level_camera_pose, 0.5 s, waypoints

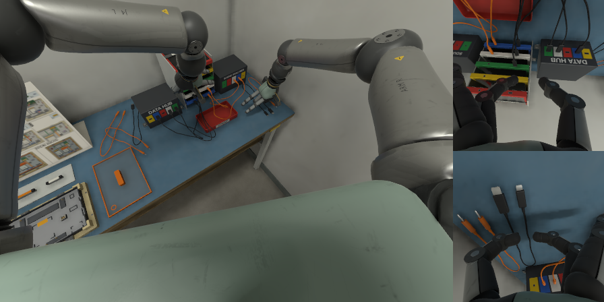R 183 626 622, -14 98 17, -90 -5 -43, 18, tips 0 -22 129, 23 103 129, 0 14 131, -23 102 129. L -157 448 531, -28 81 52, -86 4 -52, 34, tips 0 26 145, 23 -102 129, 0 -25 147, -23 -103 129. Base. Camera 659, 0 88 48, 100 0 0
R546656406486598517410495457018t500500500i500500500m500500500r500500500 L461612383472581552414504448034t500500500i500500500m500500500r500500500 B500500500

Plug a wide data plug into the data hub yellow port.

R545657407487598517410496456015t500503499m500501500 L461612383472581552414504448033r500500501
